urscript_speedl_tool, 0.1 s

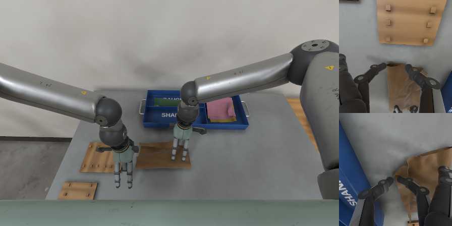R 50 637 297, -6 100 0, -11 -1 -99, 7, tips 0 -14 144, 23 94 136, 0 11 146, -23 97 134. L -166 614 195, 0 100 -2, 5 2 100, 41, tips 0 30 145, 23 -103 129, 0 -28 147, -23 -103 129. Base. Head 0 54. Camera 667, 0 81 58, 100 0 0

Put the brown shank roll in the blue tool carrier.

speedl(in_tool([-0.004, -0.006, -0.001, -0.04, 0.01, 0.00]), a=5) # right
rq_move(215) # right
set_thumb([0.000, 0.000, 0.000]) # right
set_index([0.000, 0.000, 0.000]) # right
set_middle([0.000, 0.000, 0.000]) # right
set_ring([0.000, 0.000, 0.000]) # right
speedl(in_tool([0.000, 0.000, 0.000, 0.00, 0.00, 0.00]), a=5) # left
rq_move(172) # left
set_thumb([0.000, 0.000, 0.000]) # left
set_index([0.000, 0.000, 0.000]) # left
set_middle([0.000, 0.000, 0.000]) # left
set_ring([0.000, 0.000, 0.000]) # left
set_base([0.000, 0.000, 0.00])
set_head([0.00, 0.00])
